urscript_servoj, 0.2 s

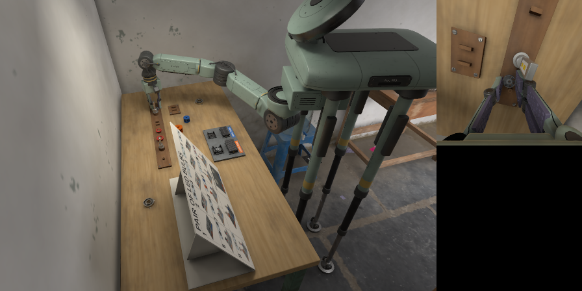R joints 55 100 -83 59 -85 101 -116, 811 -277 908, 0 0 -100, 86 52 0, 24. Torso joints 600. Base. Camera 456 909 1657, 3 -76 -65, -100 -1 -3
servoj([0.9620, 1.7374, -1.4479, 1.0237, -1.4891, 1.7648, -2.0330])
rq_move(205)
set_torso([0.600])
set_base([0.000, 0.000, 0.0000])

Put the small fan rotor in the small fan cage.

servoj([0.9668, 1.7625, -1.4350, 1.0196, -1.4744, 1.7884, -2.0190])
rq_move(216)
